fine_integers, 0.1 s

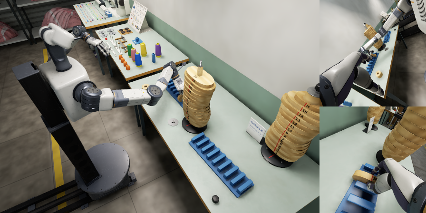R 708 -257 85, 28 -7 -96, -23 -97 0, 16, tips 15 25 125, 16 69 125, 6 44 74, -10 40 66, -21 39 59. L 355 251 334, 12 -32 -94, -32 88 -34, 96, tips 15 12 123, 21 -106 124, 4 -106 125, -13 -107 122, -28 -104 102. Base. Camera -110 -998 998, 44 58 -69, 76 -65 -6
70816,-25683,8540,30554,-3508,4520,1606,1510,2521,12452,1564,6891,12490,582,4362,7390,-1020,4014,6584,-2138,3949,5909,35501,25107,33388,-5313,29897,-5265,9600,1503,1199,12308,2110,-10566,12423,401,-10620,12530,-1254,-10690,12154,-2814,-10437,10222,0,0,0

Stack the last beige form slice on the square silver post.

70762,-25697,8218,30555,-3509,4517,1586,1498,2516,12449,1550,6870,12484,620,4341,7404,-1028,4054,6571,-2105,3953,5916,35471,25113,33372,-5308,29895,-5266,9600,1501,1195,12310,2112,-10563,12425,401,-10617,12531,-1257,-10692,12153,-2816,-10436,10223,5,-2,-2
